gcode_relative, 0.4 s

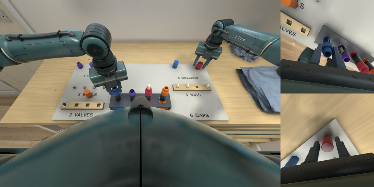R 585 -348 38, 0 0 -100, -42 -91 0, 43. L 344 102 123, 1 -1 -100, 32 -95 1, 28. Base. Head 0 57. Camera 99 0 481, 54 0 -84, 0 -100 0

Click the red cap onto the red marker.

T1 G91 G1 X0.1 Y0.3 Z-0.9 A0.1 B0.1 C0.0 S0.0
T2 G91 G1 X-0.1 Y0.3 Z-0.5 A0.5 B0.0 C-44.1 S0.3
